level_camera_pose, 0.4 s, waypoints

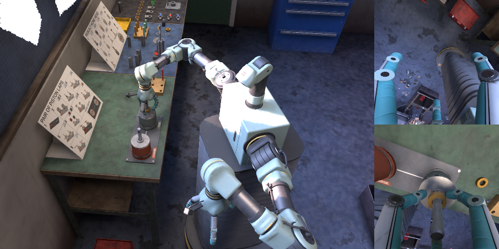R -189 1267 1281, -1 100 -1, 26 2 96, 45, tips 0 -31 147, 26 15 146, -26 15 147. L 98 1005 525, 0 100 0, -87 0 49, 142, tips 0 82 147, 71 -41 147, -71 -41 147. Base. Camera 1390, 1 73 68, 100 -2 0
R453817570499600499526502596045t500500500i500500500m500500500 L524751381500600500413500549142t500500500i500500500m500500500 B500500500

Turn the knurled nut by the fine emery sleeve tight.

R453817570499600499526502596033t500507500i496498501m505497500 L524751381500600501413500549142
